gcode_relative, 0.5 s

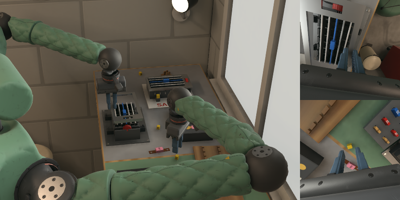R 645 -201 57, 0 0 -100, -96 -28 0, 28. L 624 119 111, 0 1 -100, -79 61 0, 11. Base. Camera -450 -1016 1127, 64 55 -54, 66 -75 1

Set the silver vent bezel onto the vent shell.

T1 G91 G1 X-0.1 Y-0.3 Z0.0
T2 G91 G1 X-3.4 Y-2.0 Z-6.9 A-0.3 B-0.2 C-1.7 S0.0
